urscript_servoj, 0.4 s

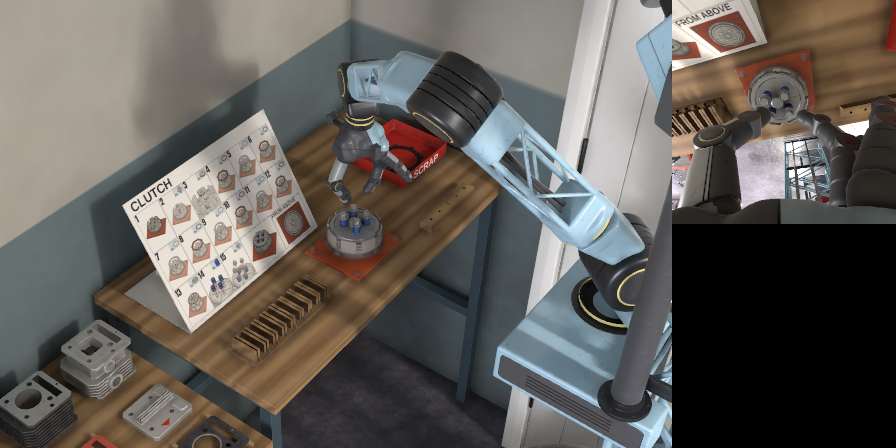R joints -50 41 -67 111 45 59 68, 656 18 152, 0 0 -100, -26 -97 0, 35, tips 0 -30 176, 30 115 165, 0 27 178, -30 115 165. Torso joints 487. Base. Camera -359 1367 1486, 47 -60 -65, -78 -63 1
servoj([-0.8804, 0.7202, -1.1625, 1.9398, 0.7903, 1.0287, 1.1843])
rq_move(197)
set_thumb([0.000, -0.030, 0.176])
set_index([0.030, 0.115, 0.165])
set_middle([0.000, 0.027, 0.178])
set_ring([-0.030, 0.115, 0.165])
set_torso([0.487])
set_base([0.000, 0.000, 0.0000])

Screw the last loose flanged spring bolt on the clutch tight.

servoj([-1.0195, 0.6317, -1.2940, 1.9668, 0.6974, 1.0954, 1.2487])
rq_move(189)
set_thumb([0.000, -0.033, 0.175])
set_index([0.030, 0.125, 0.157])
set_middle([0.000, 0.030, 0.177])
set_ring([-0.030, 0.124, 0.158])
set_base([0.000, 0.000, -0.0002])
